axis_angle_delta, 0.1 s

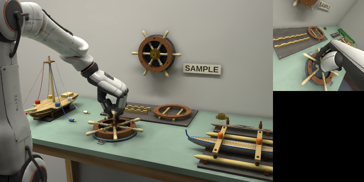R 556 11 55, 7 11 -99, 47 -88 -7, 0, tips 32 60 175, 32 87 178, 8 51 103, -13 47 96, -28 48 88. Base. Camera -350 -477 436, 89 38 -27, 38 -92 -3

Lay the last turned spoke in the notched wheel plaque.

position: -0.2 -0.1 -0.9; rotation: 0.97 -0.25 0.06 0.5; thumb: 0.1 0.6 -0.2; index: -0.1 -0.6 -0.2; ring: -0.1 0.0 -0.1; little: 0.1 0.1 0.0
